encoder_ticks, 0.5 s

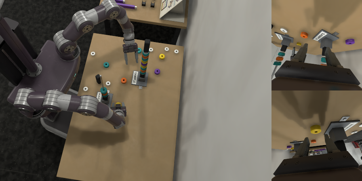R joints -16 72 6 77 -121 -54 30, 429 79 58, -32 63 -71, -89 -45 0, 52. L joints 53 52 21 90 -123 -52 23, 389 384 105, 39 -58 -72, 82 57 -2, 60. Torso joints 680. Base. Camera 682 -371 1568, -12 36 -93, 92 40 4
1865,2871,2116,2929,672,1437,2391,52,2654,2643,2281,3067,643,1454,2305,60,680,0,0,2048

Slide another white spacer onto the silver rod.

1865,2872,2115,2928,672,1437,2391,52,2729,2776,2221,2898,730,1474,2436,60,680,0,0,2048
